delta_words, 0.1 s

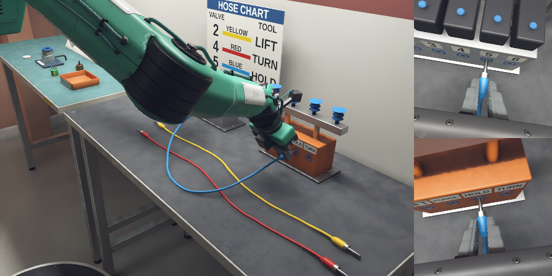R 200 514 882, 42 85 32, 61 0 -79, 14. L -25 514 1168, 41 85 33, 61 1 -79, 13. Base. Camera 581, 0 47 88, 100 0 0

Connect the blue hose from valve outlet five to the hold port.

R right 5 away 5 tipaway 0 close 14 L right 5 down 1 away 5 tipaway 0 close 13 B500500500
